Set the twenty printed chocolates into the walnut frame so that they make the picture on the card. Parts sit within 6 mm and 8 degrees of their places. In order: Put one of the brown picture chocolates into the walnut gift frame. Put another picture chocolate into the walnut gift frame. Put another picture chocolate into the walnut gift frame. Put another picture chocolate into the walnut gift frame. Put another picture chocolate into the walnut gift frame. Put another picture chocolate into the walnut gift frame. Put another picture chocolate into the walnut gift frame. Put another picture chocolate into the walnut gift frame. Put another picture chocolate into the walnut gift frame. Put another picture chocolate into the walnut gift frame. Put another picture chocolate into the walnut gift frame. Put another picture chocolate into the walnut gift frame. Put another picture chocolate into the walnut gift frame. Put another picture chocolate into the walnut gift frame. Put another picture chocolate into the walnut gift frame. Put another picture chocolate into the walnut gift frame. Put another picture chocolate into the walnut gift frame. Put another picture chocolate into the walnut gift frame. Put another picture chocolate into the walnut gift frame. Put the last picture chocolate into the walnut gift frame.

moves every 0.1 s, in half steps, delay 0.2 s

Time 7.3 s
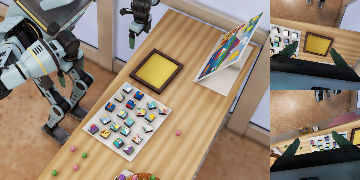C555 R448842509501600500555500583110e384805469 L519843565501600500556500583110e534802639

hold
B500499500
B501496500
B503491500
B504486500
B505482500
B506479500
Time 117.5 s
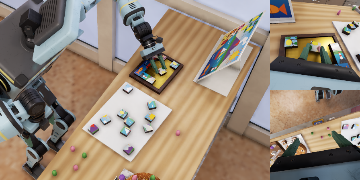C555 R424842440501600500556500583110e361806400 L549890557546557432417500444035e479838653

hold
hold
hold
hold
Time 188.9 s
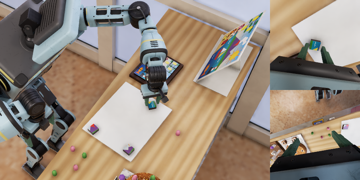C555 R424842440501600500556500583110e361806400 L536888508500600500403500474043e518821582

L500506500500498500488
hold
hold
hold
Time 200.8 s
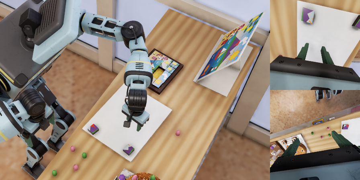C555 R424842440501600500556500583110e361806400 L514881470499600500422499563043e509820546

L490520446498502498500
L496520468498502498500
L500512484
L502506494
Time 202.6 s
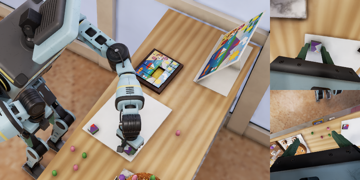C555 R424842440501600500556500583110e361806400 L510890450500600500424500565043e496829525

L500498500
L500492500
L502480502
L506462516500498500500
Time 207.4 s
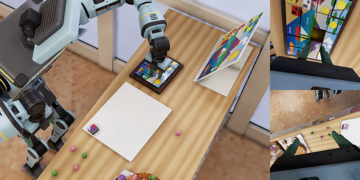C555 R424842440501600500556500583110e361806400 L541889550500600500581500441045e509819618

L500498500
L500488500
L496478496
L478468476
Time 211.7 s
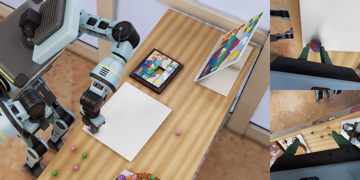C555 R424842440501600500556500583110e361806400 L470888474500600500570500428035e503810540

L578482582500550500500
L586494590500572502500e544510612
L584500590502586502500e542538612
L580500586500590500500e538564612
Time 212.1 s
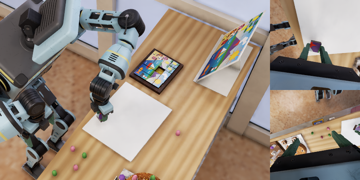C555 R424842440501600500556499583110e361806400 L482880486500600499553499415035e510807556

L578502584500588498500e524556604
L578500582500586498500
L574500580500586500500
L572500576500584500500
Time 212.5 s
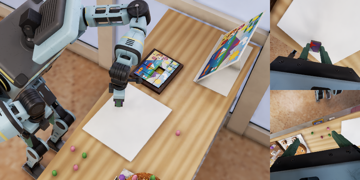C555 R424842440501600500556499583110e361806400 L500880506500600499491499400035e517817581

L572502576500582500500e490514578
L572500574500580500500e486510576
L570500574500580500500e484512568
L568500574500582500500e482514564
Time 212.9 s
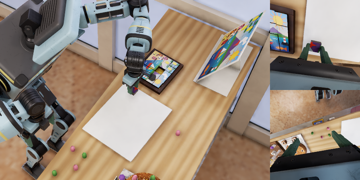C555 R424842440501600500556500583110e361806400 L515880523500600500434500425035e516821600

L568498574500582500500e480512560
L568500572500582500500e480508552
L566502568500582500500
L560506560498582500500
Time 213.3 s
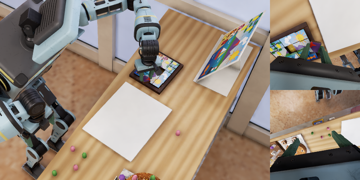C555 R424842440501600500556500583110e361806400 L530880540500600500403500476035e512824614

L552512556498580500500
L540514542500566498500
L526514528500550498500
L514510514500532500500
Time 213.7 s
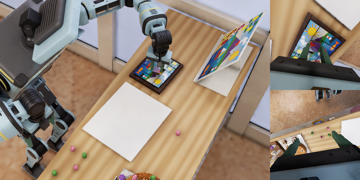C555 R424842440501600500556500583110e361806400 L543882554499600499407499536035e508826622

L506506506500514500500
L502502502
L500500502500502500500
hold
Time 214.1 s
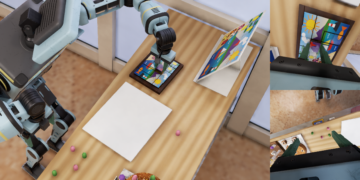C555 R424842440501600500556500583110e361806400 L547884558500600500419500558035e507828624

hold
hold
L500504500
L500508500
L500508500
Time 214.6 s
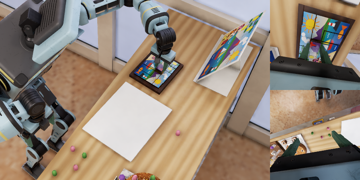C555 R424842440501600500556500583110e361806400 L547884558500600500419500559035e507828624

L498508500
L498512500
L500516500
L500514500
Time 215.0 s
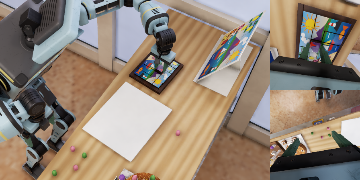C555 R424842440501600500556500583110e361806400 L547886558500600500419500559035e507828624

L500508500
L500504500
L500504500500500500510
L500502500500500500508
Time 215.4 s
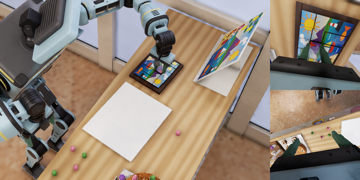C555 R424842440501600500556500583110e361806400 L547888558500600500419500559035e507829624

hold
hold
L500498500
L500488500
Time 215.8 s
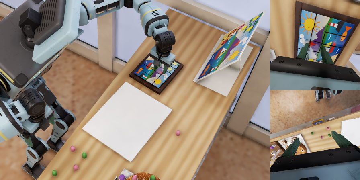C555 R424842440501600500556500583110e361806400 L547889558500600500419500559043e507829624

L500474500
L498446498e500480500
L492420492500500500517e500472492
L474404472e504468486
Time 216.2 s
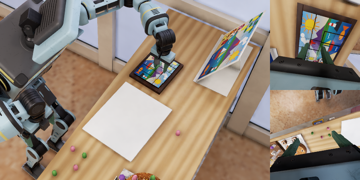C555 R424842440501600500556500583110e361806400 L547885558500600500419500559043e507829624

L452406452502502500532e510466472
L432424434e514466462
L418450422500500500520e516470454
L414468418e516472450
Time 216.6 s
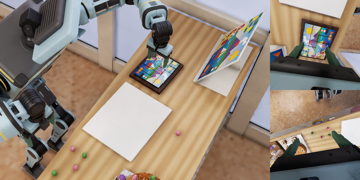C555 R424842440501600500556500583110e361806400 L539865551500600500420500559077e508822621

L418480422500500502519e516474446
L432490436
L448498452
L470500472
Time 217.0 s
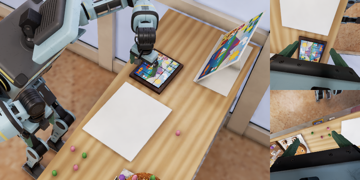C555 R424842440501600500556500583110e361806400 L522858533500600500419500559110e512816610

L486500486
hold
hold
L500500500
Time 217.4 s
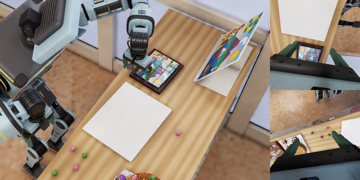C555 R424842440501600500556500583110e361806400 L516858528500600500419500559110e513814604

hold
hold
hold
hold
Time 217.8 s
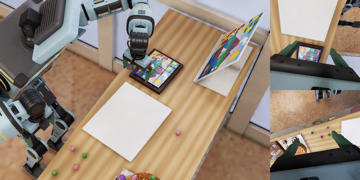C555 R424842440501600500556500583110e361806400 L516858528500600500419500559110e513814604

hold
hold
hold
hold
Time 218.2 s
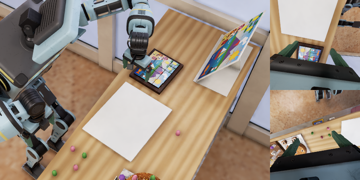C555 R424842440501600500556500583110e361806400 L516858528500600500419500559110e513814604

done
